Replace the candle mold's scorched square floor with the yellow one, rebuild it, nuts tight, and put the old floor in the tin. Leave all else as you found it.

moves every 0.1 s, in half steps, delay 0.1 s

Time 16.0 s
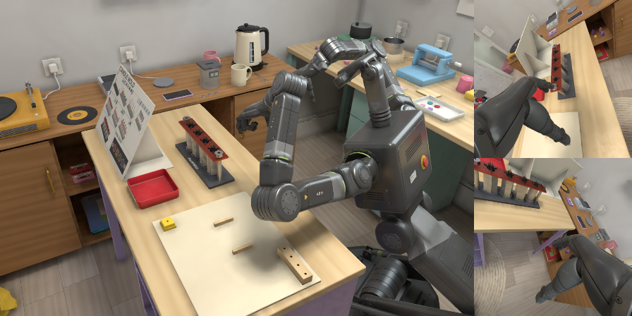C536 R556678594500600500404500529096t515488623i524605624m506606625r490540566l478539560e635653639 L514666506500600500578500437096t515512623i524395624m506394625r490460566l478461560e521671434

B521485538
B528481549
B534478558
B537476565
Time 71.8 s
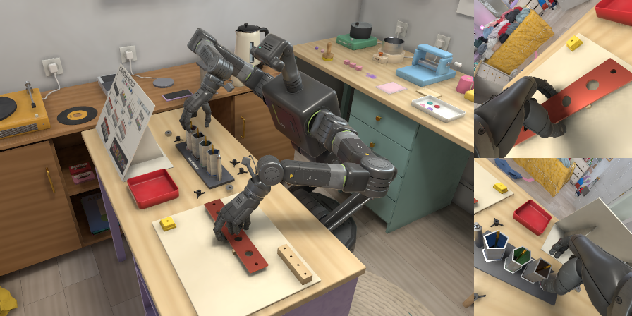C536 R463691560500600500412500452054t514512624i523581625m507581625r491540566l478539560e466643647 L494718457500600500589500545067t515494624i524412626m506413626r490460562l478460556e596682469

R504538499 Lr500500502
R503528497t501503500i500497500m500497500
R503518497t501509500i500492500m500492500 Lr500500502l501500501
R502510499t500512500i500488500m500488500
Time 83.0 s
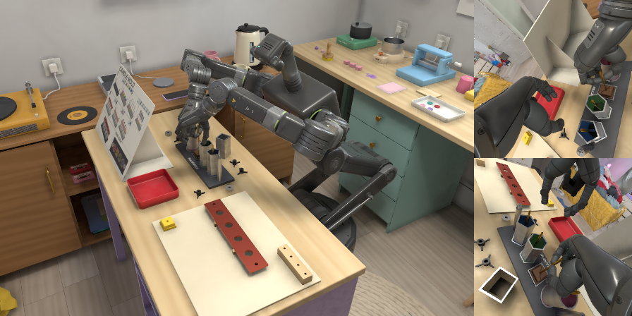C536 R462700560512599494455500411000t517536606i520552608m506544567r490541560l479541554e454667659 L463684529500600500598500480046t515484624i524423625m506423625r490460566l478461560e553658482

R501500498
R501488498 Lt500499500
R504474499
R504458499
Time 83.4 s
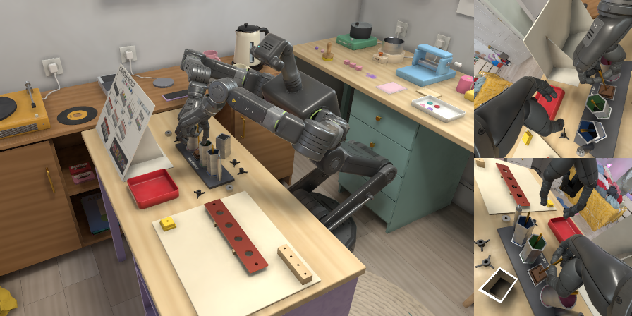C536 R462699560512599494455500411000t517536606i520552608m506544567r490542559l479541554e454667659 L463684529500600500598500480046t515484624i524423625m506423625r490460566l478461560e553658482

R502448499
R502442499
R501440498
R503442497e508482508
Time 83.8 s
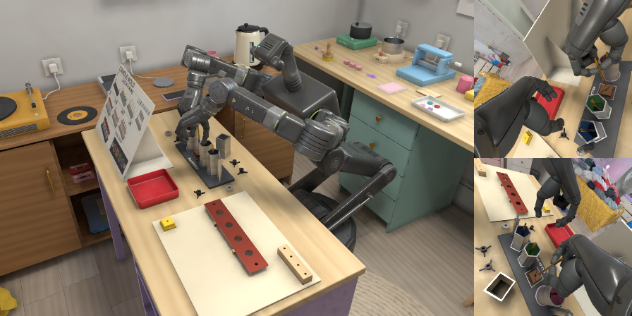C536 R462686560512599494455500411000t517536606i520552608m506544567r490542559l479541554e456661657 L463684529500600500598500480045t515483624i524423625m506423625r490460566l478461560e553658482

R504442499e511478510
R502442499e509482512
R502442499e508484508
R503442503e509484510
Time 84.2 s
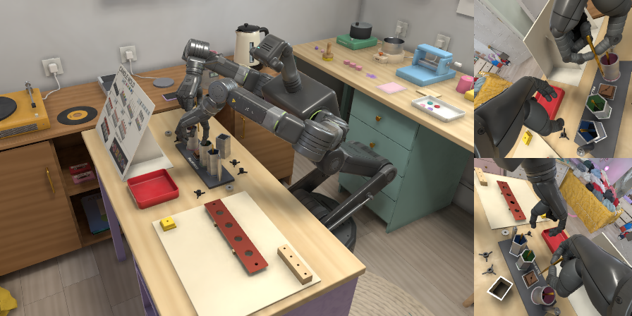C536 R462675560512599494455500411000t517536606i520552608m506544567r490542559l479541554e458657655 L463684529500600500598500480045t515483624i524423625m506423625r490460566l478461560e553659482

R499446511e509486518
R491454529
R482464550 L502502501
R477478570 L501502512498494501500
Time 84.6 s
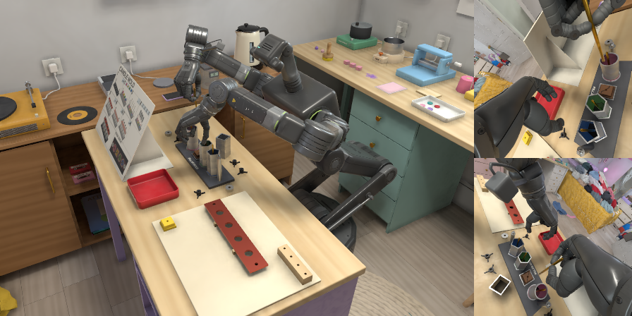C536 R461665564512599494455500411000t517536606i520552608m506544567r490542559l479541554e460652655 L463684529500600500598500480045t515483624i524423625m506423625r490460566l478461560e553658482

R475486577 L500498525496484499500
R476492581 L503496551491468498500
R476492581 L502494572485456498500e449422580
R476492581 L502492586481448497500
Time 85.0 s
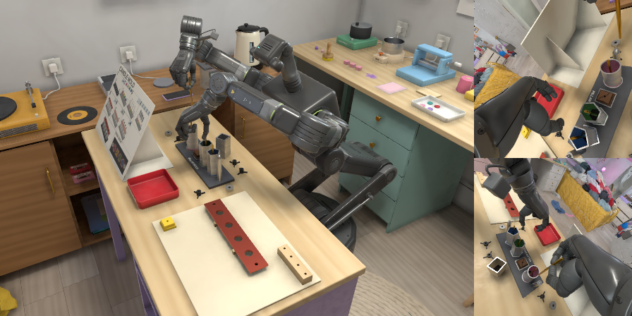C536 R455662581512599493455499411000t517536606i520552608m506544567r490542559l479541554e461655667 L463684536501600495600498496045t515483624i524423625m506423625r490460566l478461560e550654486

R475490579 L501492589481444497500
R473492577e516528568 L500500585481442499500
R474492573 L499508575483444498500e419468631
R480492559 L502532555489460499500e428498597
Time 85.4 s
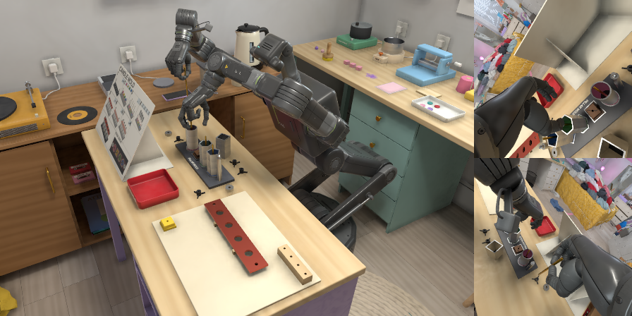C536 R449660598512599493455500411000t517536606i520552608m506544567r490542559l479541554e463659679 L462682554508598483593499536045t515483624i524423625m506423625r490460566l478461560e540638507

R490494540 L502558532496482499500
R496498518 L503578512
L504582501500500500500
L504578499
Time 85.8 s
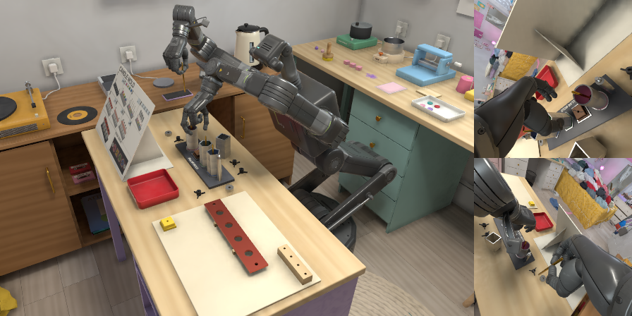C536 R447659606512599494455500411000t517536606i520552608m506544567r490542559l479541554e465661684 L463695560511597480588500548045t515483624i524423625m506423625r490460566l478461560e531640516

L504570499e468522521
L502554501e473516524
L504540499e477512523
L504522499
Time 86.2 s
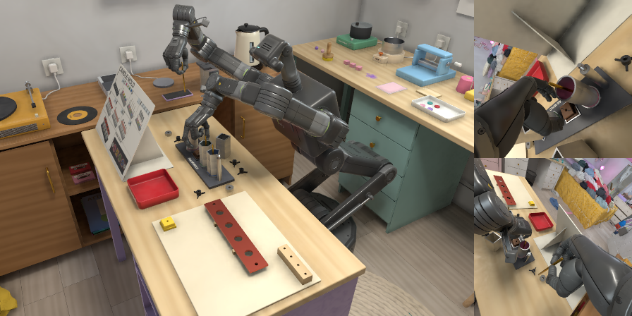C536 R447659606512599494455500411000t517536606i520552608m506544567r490542559l479541554e465661685 L463708561511597480588500547045t515483624i524423625m506423625r490460566l478461560e527645515

Rt502503499
hold
hold
L501514498
